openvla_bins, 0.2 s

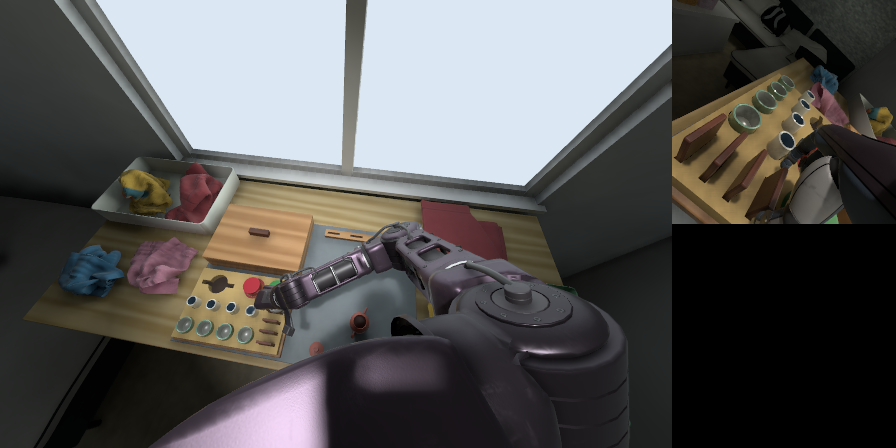R -187 250 656, 0 55 84, -99 -11 7, 32, tips 13 8 104, 13 67 106, 5 37 53, -9 36 48, -18 35 43. Base. Head -21 57. Camera 1509, 0 -54 -84

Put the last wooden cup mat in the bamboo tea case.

128 126 125 130 129 127 151 128 124 128 128 134 128 128 128 132 128 127 132 128 127 129 128 128 128 128 128
